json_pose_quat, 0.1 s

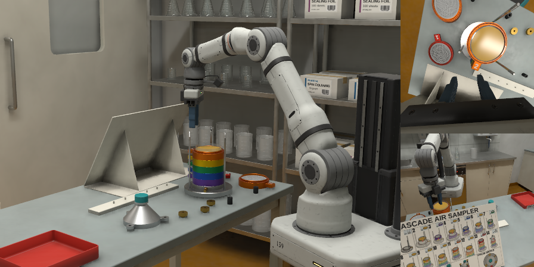R 107 -619 224, 1 0 -100, 66 75 0, 40. Base. Camera 1144 1181 621, -50 -84 -20, -86 51 0
{"arm": {"position": [0.107, -0.619, 0.224], "rotation": [0.004, 0.354, 0.935, 0.001], "gripper": 0.040}, "base": [0.000, 0.000, 0.000]}

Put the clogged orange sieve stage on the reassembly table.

{"arm": {"position": [0.119, -0.600, 0.237], "rotation": [0.004, 0.521, 0.854, 0.002]}}
